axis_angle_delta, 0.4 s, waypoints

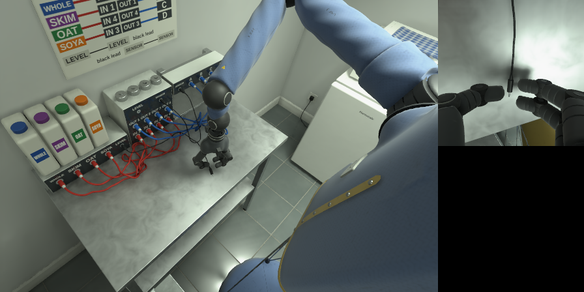R 551 -122 45, 1 1 -100, -56 -83 -1, 18, tips 0 -22 159, 15 19 160, -15 19 160. Base. Camera 244 391 898, 31 -55 -77, -80 -59 10

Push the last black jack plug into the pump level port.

position: 0.6 -0.4 -4.4; rotation: 0.14 0.11 0.98 0.5; thumb: 0.0 0.0 0.1; index: 0.0 0.0 0.0; middle: 0.0 0.0 0.0
base: 0.0 0.0 0.0
